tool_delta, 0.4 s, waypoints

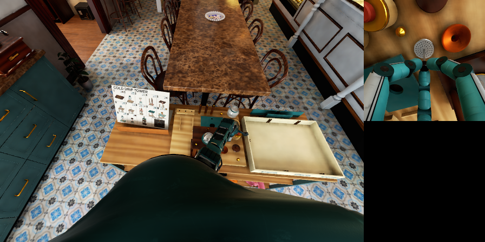R 300 839 386, 0 100 0, -83 0 -55, 8, tips 0 -13 152, 11 6 152, -10 6 152. Base. Head -11 59. Camera 935, 0 85 52, 100 0 0

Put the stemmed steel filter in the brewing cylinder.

R501501437506498500492t500514493i482489488m517490489 B500500500
